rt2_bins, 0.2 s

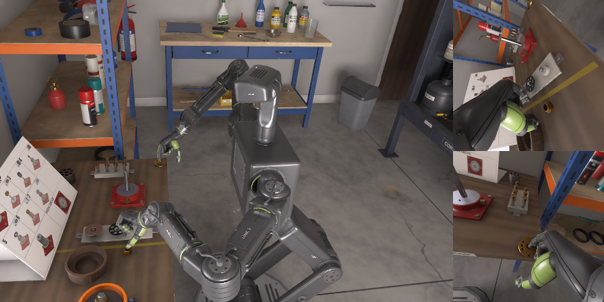R 329 -379 21, 0 38 -93, 95 -30 -12, 46, tips 15 5 125, 15 89 126, 6 44 75, -10 40 67, -22 39 60. L 487 128 64, 51 14 -85, -25 97 0, 24, tips 15 -20 124, 15 -74 126, 7 -43 74, -10 -40 66, -21 -39 59. Base. Camera 370 1039 992, -18 -82 -54, -98 17 6

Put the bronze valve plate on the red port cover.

0 127 126 128 128 128 121 131 128 128 128 128 128 128 128 128 128 128 128 128 128 128 128 128 128 128 128 128 128 192 128 128 128 128 128 128 128 128 128 128 128 128 128 128 128 128 128 128
